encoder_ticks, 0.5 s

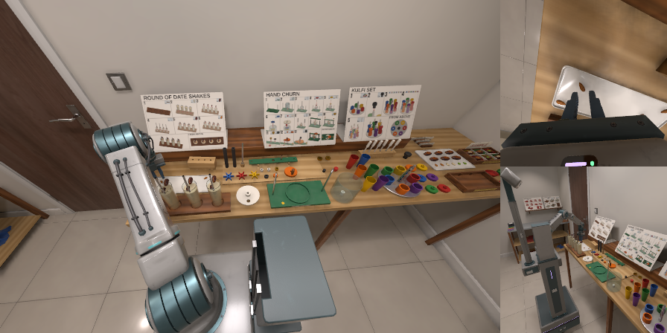R joints 63 57 0 71 0 59 2, 338 -544 46, -5 11 -99, -91 -42 0, 20. Torso joints 524. Base. Head -95 47. Camera -83 70 736, -6 -69 -73, -100 8 0
2764,2693,2046,2856,2051,2725,2069,20,524,0,0,2048,970,2577

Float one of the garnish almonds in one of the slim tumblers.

2808,2816,2029,2638,2207,2991,2348,32,524,0,0,2048,972,2577
